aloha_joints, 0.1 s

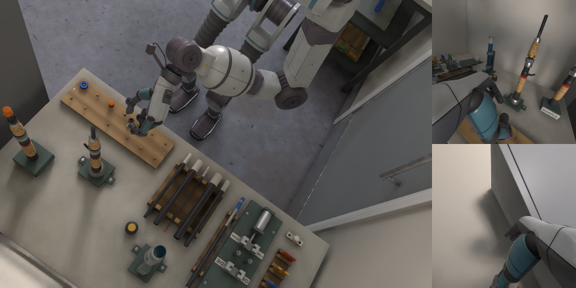R joints 90 62 -21 137 -121 78 -72, 585 -191 1483, 54 72 -43, 84 -48 25, 119, tips 21 -14 152, 30 130 154, 6 130 155. L joints 21 13 -40 129 -33 -84 104, 566 13 856, 55 -39 -74, -59 -80 -2, 15, tips 24 -34 133, 26 -83 135, 9 -54 93. Torso joints 486. Camera 930 294 1957, -41 -4 -91, -62 74 25
[0.369, 0.234, -0.692, 2.247, -0.581, -1.474, 1.816, 0.12, 0.024, -0.034, 0.133, 0.026, -0.083, 0.135, 0.009, -0.054, 0.093, 1.574, 1.077, -0.368, 2.398, -2.114, 1.362, -1.265, 1.00, 0.021, -0.014, 0.152, 0.030, 0.130, 0.154, 0.006, 0.130, 0.155, 0.486]

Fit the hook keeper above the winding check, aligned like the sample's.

[0.327, 0.216, -0.773, 2.183, -0.726, -1.501, 1.961, 0.12, 0.024, -0.033, 0.133, 0.026, -0.083, 0.135, 0.009, -0.055, 0.093, 1.576, 1.075, -0.371, 2.398, -2.116, 1.364, -1.265, 1.00, 0.021, -0.014, 0.152, 0.030, 0.130, 0.154, 0.006, 0.130, 0.155, 0.486]
